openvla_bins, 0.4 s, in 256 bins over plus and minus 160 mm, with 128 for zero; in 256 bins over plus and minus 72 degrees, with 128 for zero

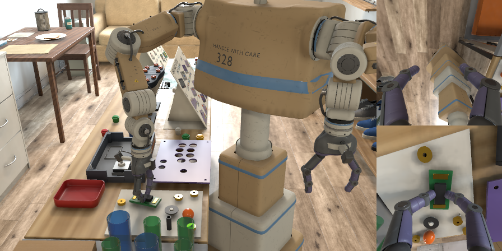R -134 215 1214, 2 91 42, 35 -40 85, 15, tips 0 -14 145, 0 17 146. L 334 146 935, 2 91 42, -100 3 -1, 78, tips 0 48 146, 0 -47 147. Base. Camera 749, -2 -90 -43

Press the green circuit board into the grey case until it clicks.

112 88 146 128 144 135 1 128 128 128 128 128 128 128 128 128 128 128 128 158 128 128 128 128 128 128 128 128 128
